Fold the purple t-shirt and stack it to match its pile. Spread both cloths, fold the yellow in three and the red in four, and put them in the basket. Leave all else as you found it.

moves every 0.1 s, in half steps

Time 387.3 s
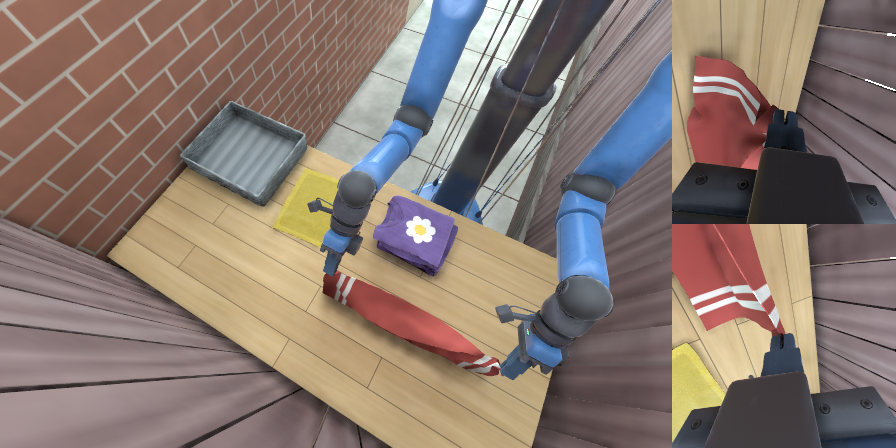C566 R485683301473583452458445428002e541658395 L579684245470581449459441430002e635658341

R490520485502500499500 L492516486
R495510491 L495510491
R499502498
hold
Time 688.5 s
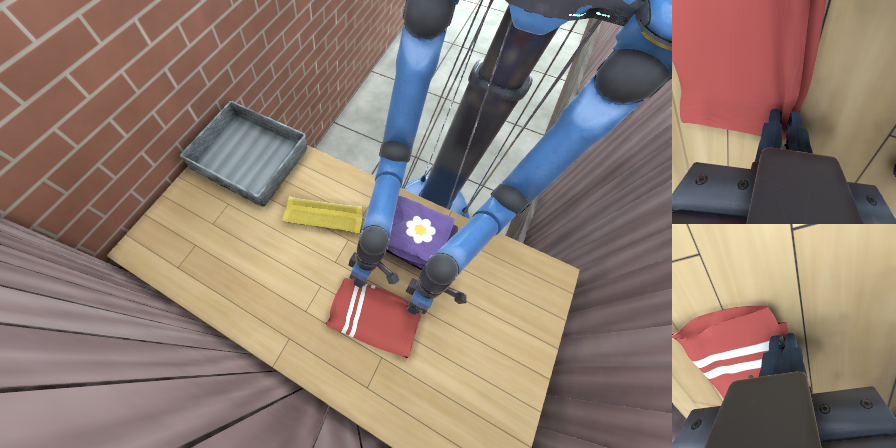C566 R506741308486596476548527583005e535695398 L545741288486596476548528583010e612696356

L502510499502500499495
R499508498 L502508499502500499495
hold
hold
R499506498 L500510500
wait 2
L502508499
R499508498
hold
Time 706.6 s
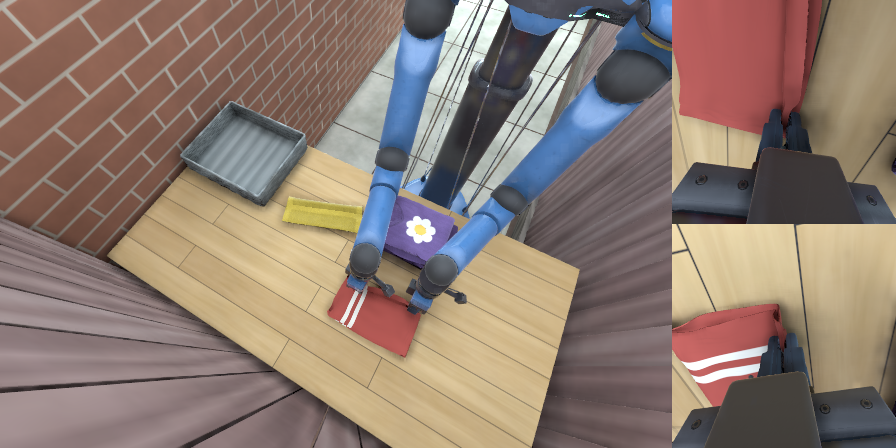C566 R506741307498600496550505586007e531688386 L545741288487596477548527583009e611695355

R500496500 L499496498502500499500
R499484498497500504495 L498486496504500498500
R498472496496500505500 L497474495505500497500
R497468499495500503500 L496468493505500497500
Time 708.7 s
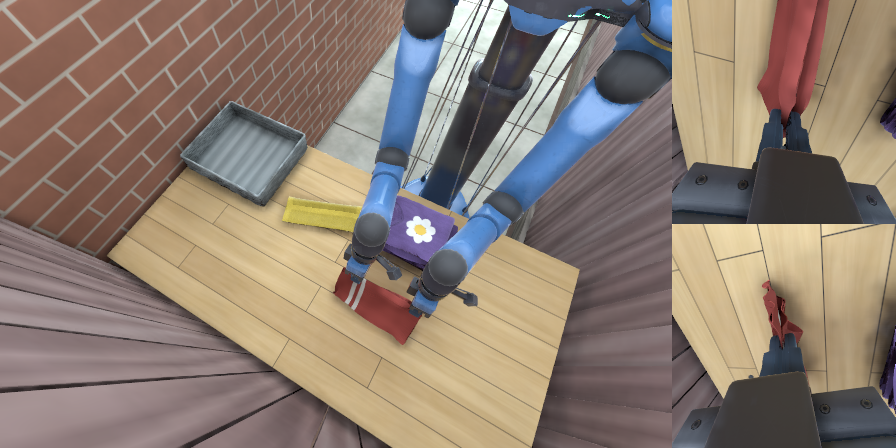C566 R503712304488597479549524584003e531688386 L541712282488597479549524584009e601687345

R500498500
hold
hold
L500498500
R500492500e501492502 L500490500e502492499
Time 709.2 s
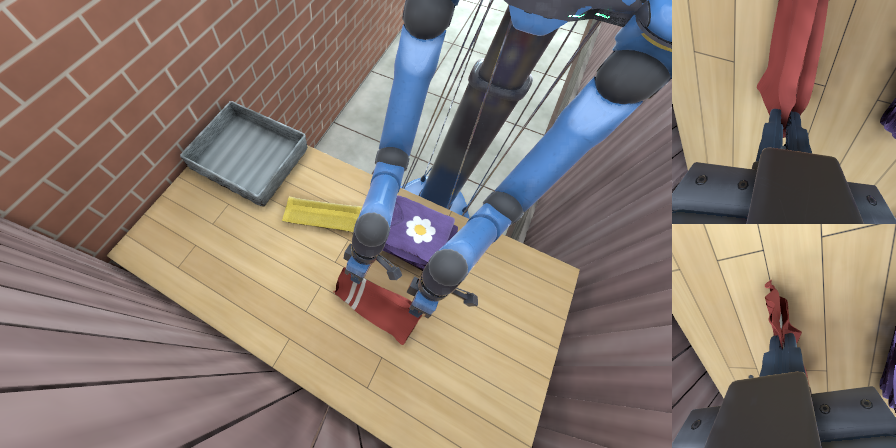C566 R503711304488597479549524584003e531688386 L541711282489597479549524584009e601687345

R500478500e501480502 L501478502e503480501
R501464502e500466500 L501466502e503466501
R501454502e500458500 L501456502e500458500
R501446502e501454497 L500446500e498454496
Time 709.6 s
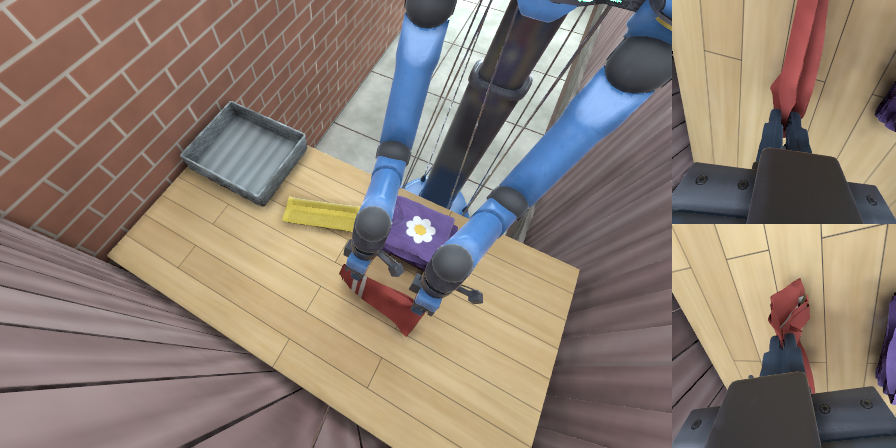C566 R503703304488597479549524584003e531681386 L541703282488597479549524584009e601680345

R500448500e501456497 L500448500e498456496
R500456500e499458498 L500456500e500460500
R500460500e500460500 L500460500e502460499
R500462500e501460502 L500460500e503460501
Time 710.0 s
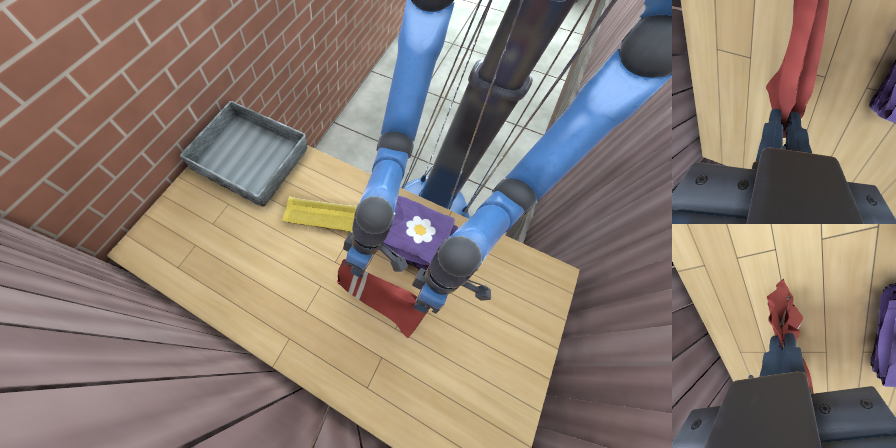C566 R503693304488597479549524584003e531672385 L541693282488597479549524584009e600671344

R500460500e501460502 L501458502e502460499
R501458502e500460500 L501458502e502460499
R500460500e501460502 L500462500e503460501
R500460500e501460502 L500460500e503460501
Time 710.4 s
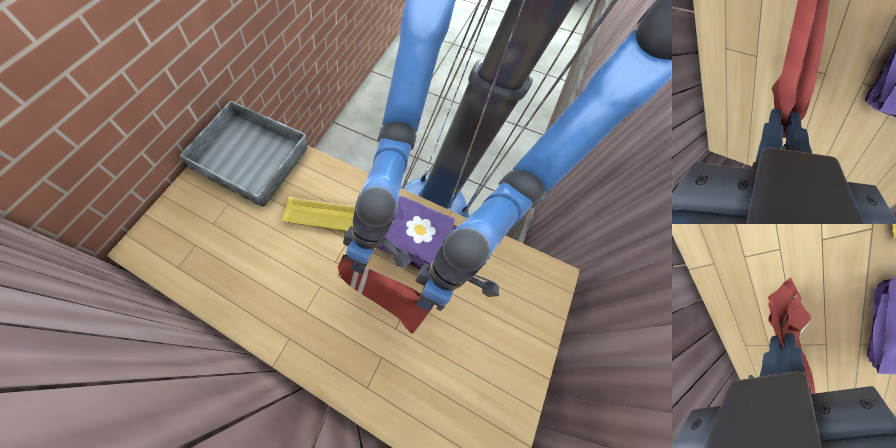C566 R503685304488597479548524584003e531663386 L541685282488597479549524584009e600662344

R500464500e501462502 L500464500e503462501
R500474500e503466505 L500474500e504466503
R501488502e502480504 Le504482503
hold
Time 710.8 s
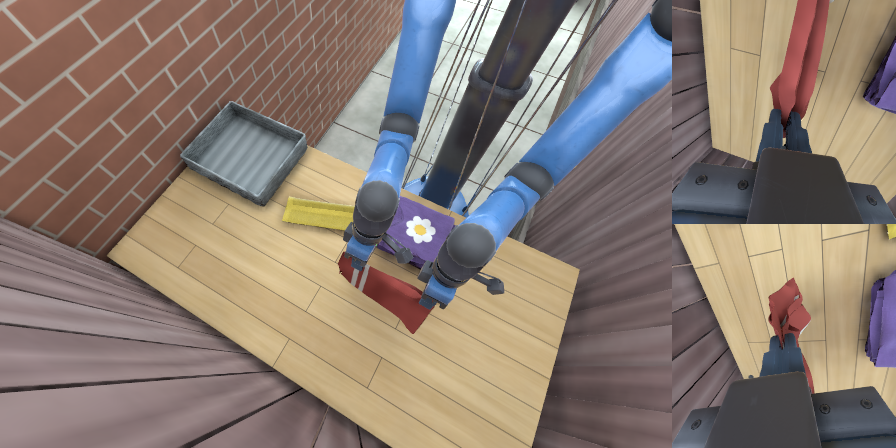C566 R503680304488597479549524584003e531656386 L541680282489597479549524584009e601655345

hold
L500496500
hold
hold
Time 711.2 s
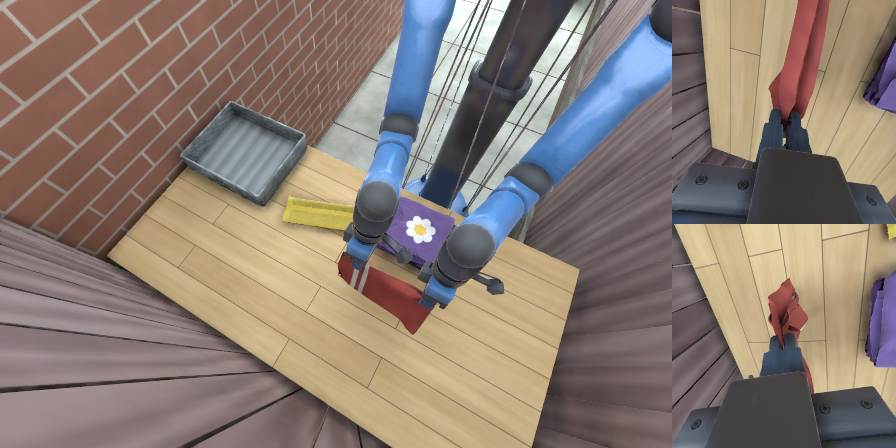C566 R503680304488597479549524584003e531656386 L541680282489597479549524584009e601655345

hold
hold
hold
hold
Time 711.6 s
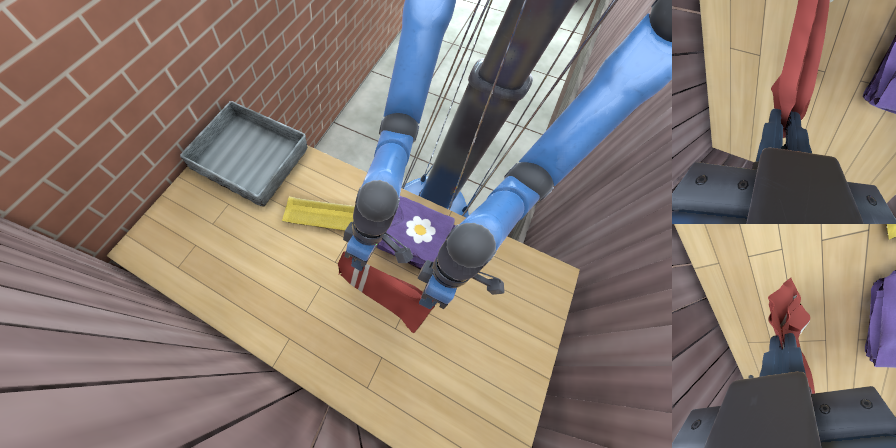C566 R503679304488597479549524584003e531656386 L541679282488597479549524584009e601655345

hold
hold
hold
hold
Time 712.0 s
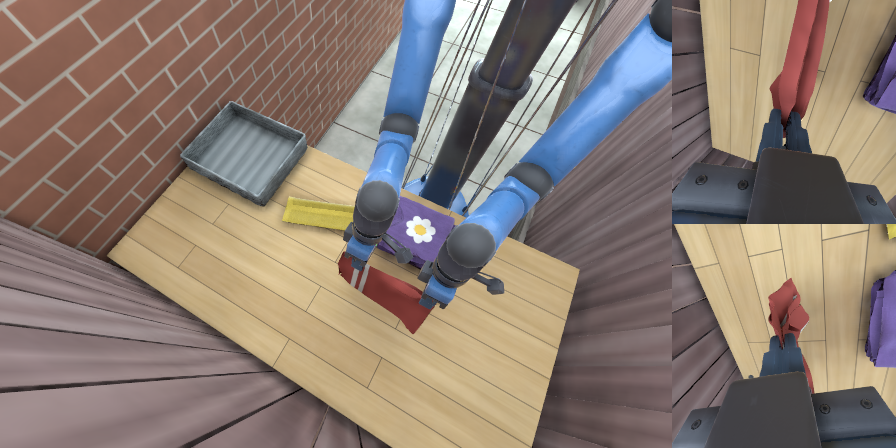C566 R503679304488597479549524584003e531656386 L541679282489597479549524584009e601655345

B499498501
B498492501
R498498501 B496486500
B495480500
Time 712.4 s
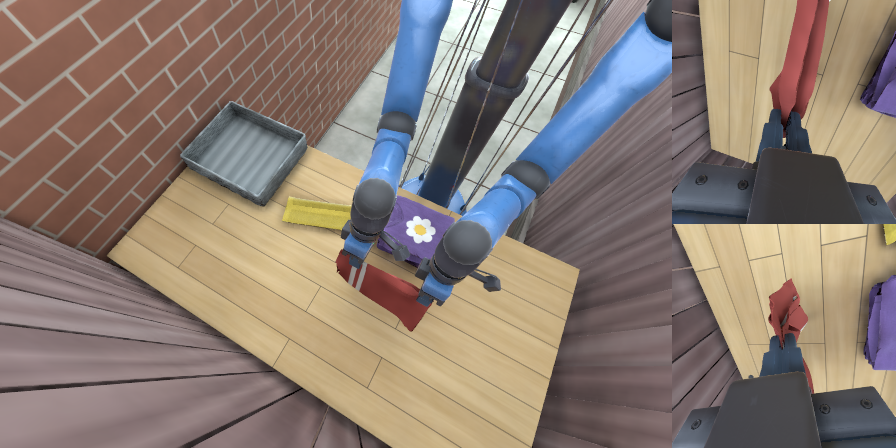C566 R501679307488597479548524584003e529656388 L539680285488597479548524584009e599655347

B493474500
B492468500
B491464500
B490460501
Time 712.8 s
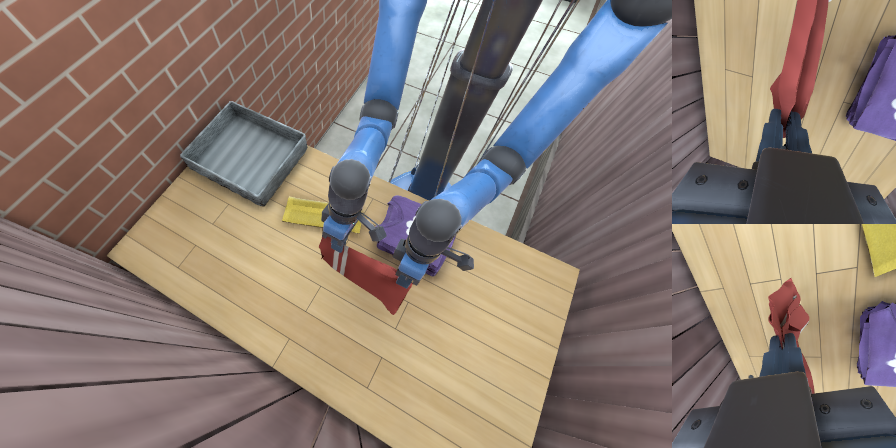C566 R491679316488597479548524584003e519656398 L529679294488597479548524584009e589655357

B489457501
B488453501
B487450501
B486448501
